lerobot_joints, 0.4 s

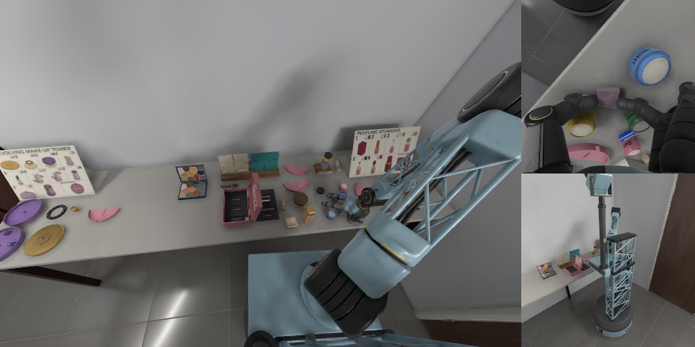R joints 52 43 10 135 132 5 135, 432 -287 810, 20 5 -98, 66 73 17, 28, tips 0 -27 157, 30 119 162, 0 23 159, -30 119 161. Torso joints 559. Base. Camera 17 199 1705, 63 -3 -78, -5 -100 0
{"j1.pos": 52.3, "j2.pos": 42.8, "j3.pos": 9.6, "j4.pos": 134.6, "j5.pos": 132.3, "j6.pos": 4.9, "j7.pos": 134.7, "grip.pos": 18, "thumb_x.pos": 0.0, "thumb_y.pos": -27.4, "thumb_z.pos": 157.3, "index_x.pos": 30.3, "index_y.pos": 119.1, "index_z.pos": 161.8, "middle_x.pos": 0.0, "middle_y.pos": 23.5, "middle_z.pos": 159.1, "ring_x.pos": -30.3, "ring_y.pos": 119.2, "ring_z.pos": 161.3, "t1.pos": 559.3, "forward.pos": 0.0, "left.pos": 0.0, "turn_left.pos": 0.0}

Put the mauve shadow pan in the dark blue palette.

{"j1.pos": 57.1, "j2.pos": 37.8, "j3.pos": 18.4, "j4.pos": 136.9, "j5.pos": 130.6, "j6.pos": -1.2, "j7.pos": 134.5, "grip.pos": 8, "thumb_x.pos": 0.0, "thumb_y.pos": -24.2, "thumb_z.pos": 156.7, "index_x.pos": 30.3, "index_y.pos": 111.8, "index_z.pos": 167.5, "middle_x.pos": 0.0, "middle_y.pos": 19.4, "middle_z.pos": 158.6, "ring_x.pos": -30.3, "ring_y.pos": 109.2, "ring_z.pos": 167.8, "t1.pos": 559.4, "forward.pos": 0.0, "left.pos": 0.0, "turn_left.pos": 0.0}
